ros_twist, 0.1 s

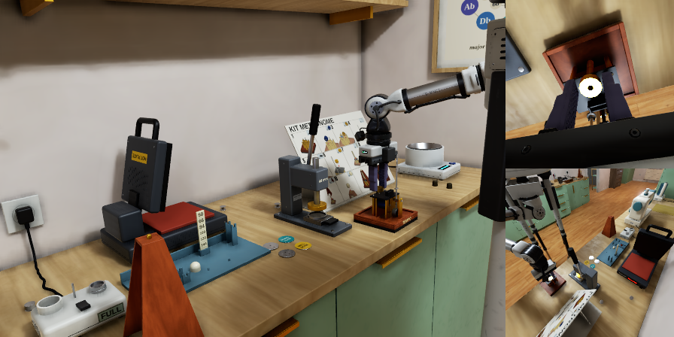R 717 -23 102, 0 0 -100, 35 -94 0, 30. Camera -248 562 446, 95 -22 -24, -24 -97 -7

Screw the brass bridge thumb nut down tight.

twist: {linear: {x: 0.000, y: 0.000, z: 0.000}, angular: {x: 0.00, y: -0.01, z: 2.10}}
gripper: {position: 0.030}
